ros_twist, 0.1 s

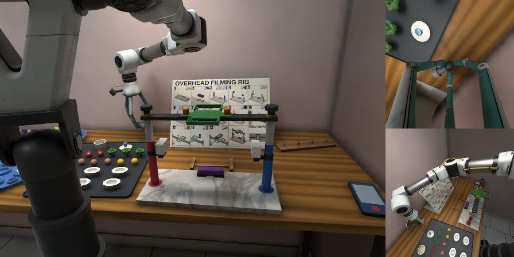R 626 -134 876, 5 -5 -100, 97 -23 6, 24, tips 0 -20 199, 14 8 199, -16 10 199. Base. Camera -482 -235 1253, 93 -13 -35, -15 -99 -5

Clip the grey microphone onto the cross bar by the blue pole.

twist: {linear: {x: -0.048, y: -0.067, z: 0.026}, angular: {x: 0.03, y: 0.01, z: 0.00}}
gripper: {position: 0.009}
thumb: {thumb_x: 0.000, thumb_y: -0.010, thumb_z: 0.010}
index: {index_x: 0.030, index_y: 0.010, index_z: 0.010}
middle: {middle_x: -0.018, middle_y: 0.010, middle_z: 0.009}
cmd_vel: {linear: {x: 0.000, y: 0.000}, angular: {z: 0.00}}
